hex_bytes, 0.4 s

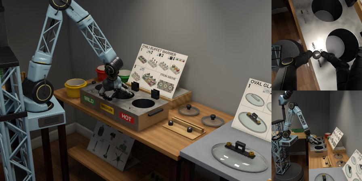R -158 928 2104, -14 88 45, 92 -6 39, 26, tips 0 -26 174, 30 124 157, 0 23 177, -30 126 155. Base. Camera 1066, 0 39 92, 100 0 0

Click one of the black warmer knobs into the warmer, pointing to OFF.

8468217337FB7FF80EB288007788108008008008008788028007F480C800800800
